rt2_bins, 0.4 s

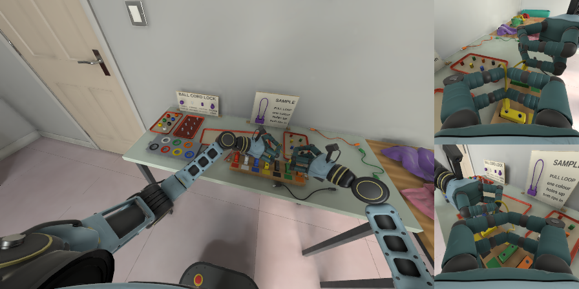R 542 -172 111, 68 69 -24, 72 -70 0, 0, tips 19 -3 109, 19 6 111, -19 5 110, -19 -5 110. L 560 -133 93, 24 -94 -25, -97 -25 0, 0, tips 19 7 110, 19 -9 110, -19 -6 109, -19 6 109. Base. Camera 131 17 512, 69 16 -71, 22 -97 0

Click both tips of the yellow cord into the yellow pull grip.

0 128 128 128 128 128 128 255 128 128 128 128 128 128 128 128 128 128 128 128 128 127 128 128 128 128 255 128 128 128 128 128 128 128 128 128 128 128 128 128 128 128
